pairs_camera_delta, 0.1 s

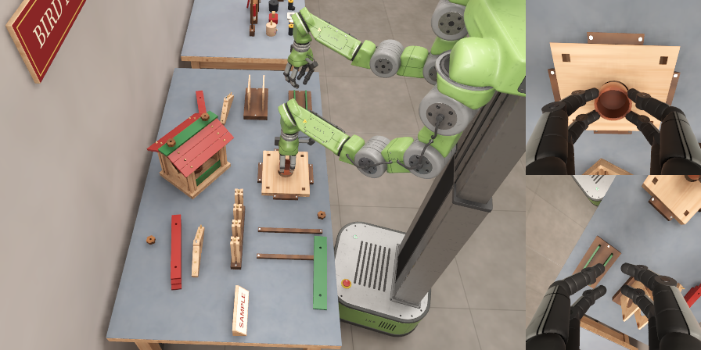R 136 -364 1641, -1 63 78, -81 45 -38, 22, tips 18 -19 147, 18 19 146, -18 19 146, -18 -19 147. L 87 -41 1562, -2 63 78, -3 78 -63, 39, tips 19 27 147, 18 -28 146, -18 -27 146, -18 27 146. Base. Camera 1254, 1 -62 -78

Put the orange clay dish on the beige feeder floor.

R: grip=-1 thumb thumb_x=+0 thumb_y=+0 thumb_z=+0 index index_x=+0 index_y=+0 index_z=+1 middle middle_x=+0 middle_y=+0 middle_z=+1 ring ring_x=+0 ring_y=+0 ring_z=+0 | L: position x=-1 y=+3 z=+1 rotation rx=-0.1 ry=+0.4 rz=-0.3 grip=-14 thumb thumb_x=-1 thumb_y=-17 thumb_z=-5 index index_x=+1 index_y=+23 index_z=-7 middle middle_x=+1 middle_y=+23 middle_z=-7 ring ring_x=+1 ring_y=-21 ring_z=-7 | base forward=+0 left=+0 turn_left=+0.0
